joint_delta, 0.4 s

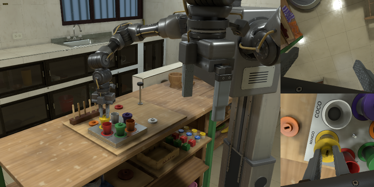R joints 76 53 -104 98 -65 -12 74, 461 -394 105, 0 0 -100, -86 51 0, 22. L joints -11 136 18 124 -63 37 146, 380 423 490, 0 0 -100, 0 100 0, 110. Torso joints 933. Base. Camera 618 836 677, -26 -90 -35, -96 27 0

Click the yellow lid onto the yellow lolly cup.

R487495498482514499486490 L495504503497502502502500 B500500500
